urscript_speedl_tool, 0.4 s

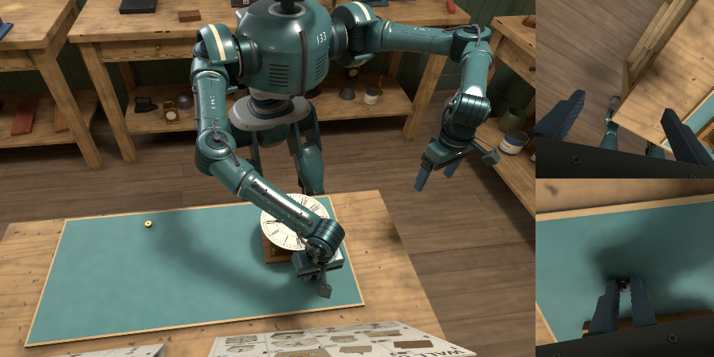R 118 807 422, -3 99 10, -97 0 -25, 14. L 424 638 601, 0 100 0, -89 0 -46, 90. Base. Camera 1632, 1 73 68, 100 -1 0

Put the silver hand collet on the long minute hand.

speedl(in_tool([-0.025, 0.002, -0.147, 0.00, 0.00, 0.00]), a=5) # right
rq_move(255) # right
speedl(in_tool([0.000, 0.000, 0.000, 0.00, 0.00, 0.00]), a=5) # left
rq_move(46) # left
set_base([0.000, 0.000, 0.000])
